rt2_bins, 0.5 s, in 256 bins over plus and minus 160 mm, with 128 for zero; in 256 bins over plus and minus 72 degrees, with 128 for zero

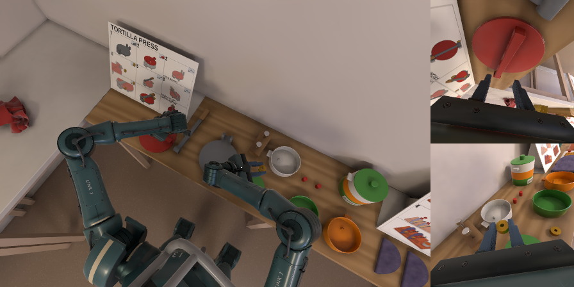R 496 -57 116, 58 -67 -47, -75 -66 0, 25. L 459 401 79, -4 64 -76, -100 -7 -1, 46. Base. Camera 217 4 923, 33 16 -93, 47 -88 2

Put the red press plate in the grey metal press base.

0 128 128 128 128 128 128 255 126 134 114 131 128 123 147 128 128 128
